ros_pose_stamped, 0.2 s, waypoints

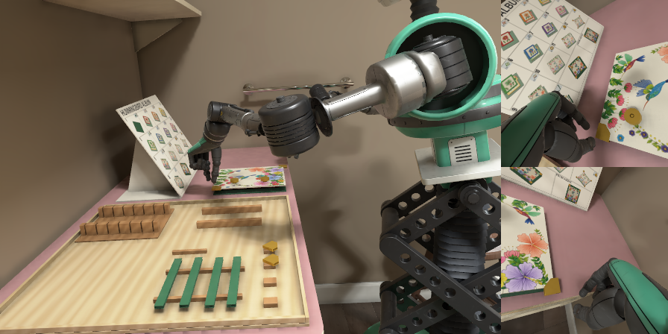R 448 -274 50, 0 0 -100, 91 -41 1, 4, tips 15 33 125, 16 60 126, 6 44 74, -10 40 66, -21 39 59. L 621 26 55, 1 -1 -100, -84 55 -1, 4, tips 15 -33 125, 16 -61 126, 6 -44 74, -10 -40 66, -21 -39 60. Base. Camera 149 1081 385, 31 -92 -26, -95 -30 -7
right_pose: {position: {x: 0.4485, y: -0.2741, z: 0.0496}, orientation: {x: 0.839, y: 0.544, z: 0.001, w: 0.003}}
right_gripper: {position: 0.0043}
right_thumb: {thumb_x: 0.0149, thumb_y: 0.0327, thumb_z: 0.1246}
right_index: {index_x: 0.0156, index_y: 0.0604, index_z: 0.1256}
right_middle: {middle_x: 0.0064, middle_y: 0.0436, middle_z: 0.0740}
right_ring: {ring_x: -0.0095, ring_y: 0.0401, ring_z: 0.0657}
right_little: {little_x: -0.0214, little_y: 0.0391, little_z: 0.0595}
left_pose: {position: {x: 0.6213, y: 0.0257, z: 0.0551}, orientation: {x: -0.475, y: 0.880, z: -0.005, w: 0.003}}
left_gripper: {position: 0.0043}
left_thumb: {thumb_x: 0.0145, thumb_y: -0.0329, thumb_z: 0.1248}
left_index: {index_x: 0.0156, index_y: -0.0607, index_z: 0.1257}
left_middle: {middle_x: 0.0063, middle_y: -0.0436, middle_z: 0.0742}
left_ring: {ring_x: -0.0097, ring_y: -0.0405, ring_z: 0.0661}
left_little: {little_x: -0.0209, little_y: -0.0391, little_z: 0.0596}
base: {forward: 0.0000, left: 0.0000, turn_left: 0.000}

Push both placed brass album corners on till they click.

right_pose: {position: {x: 0.4503, y: -0.2645, z: 0.0472}, orientation: {x: 0.864, y: 0.503, z: -0.003, w: 0.003}}
right_gripper: {position: 0.0047}
right_thumb: {thumb_x: 0.0147, thumb_y: 0.0325, thumb_z: 0.1250}
right_index: {index_x: 0.0150, index_y: 0.0603, index_z: 0.1256}
right_middle: {middle_x: 0.0063, middle_y: 0.0435, middle_z: 0.0740}
right_ring: {ring_x: -0.0095, ring_y: 0.0402, ring_z: 0.0657}
right_little: {little_x: -0.0213, little_y: 0.0391, little_z: 0.0596}
left_pose: {position: {x: 0.6322, y: 0.0454, z: 0.0527}, orientation: {x: -0.497, y: 0.867, z: -0.005, w: 0.003}}
left_gripper: {position: 0.0048}
left_thumb: {thumb_x: 0.0146, thumb_y: -0.0326, thumb_z: 0.1248}
left_index: {index_x: 0.0154, index_y: -0.0612, index_z: 0.1258}
left_middle: {middle_x: 0.0062, middle_y: -0.0435, middle_z: 0.0742}
left_ring: {ring_x: -0.0098, ring_y: -0.0407, ring_z: 0.0662}
left_little: {little_x: -0.0215, little_y: -0.0392, little_z: 0.0595}
